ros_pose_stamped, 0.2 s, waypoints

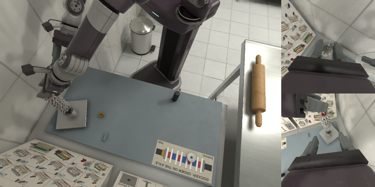R 603 39 302, 65 35 -67, 47 -88 1, 67. L 714 109 314, 64 -39 -67, -52 -85 0, 35. Base. Camera 593 533 849, -26 -33 -91, -80 61 1
right_pose: {position: {x: 0.6032, y: 0.0387, z: 0.3022}, orientation: {x: -0.887, y: -0.224, z: -0.393, w: 0.096}}
right_gripper: {position: 0.0672}
left_pose: {position: {x: 0.7142, y: 0.1091, z: 0.3141}, orientation: {x: 0.878, y: -0.247, z: 0.394, w: 0.111}}
left_gripper: {position: 0.0350}
base: {forward: 0.0000, left: 0.0000, turn_left: 0.000}

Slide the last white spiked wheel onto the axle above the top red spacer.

left_pose: {position: {x: 0.7135, y: 0.1094, z: 0.3065}, orientation: {x: 0.878, y: -0.247, z: 0.394, w: 0.111}}
left_gripper: {position: 0.0311}
base: {forward: 0.0001, left: 0.0000, turn_left: 0.000}
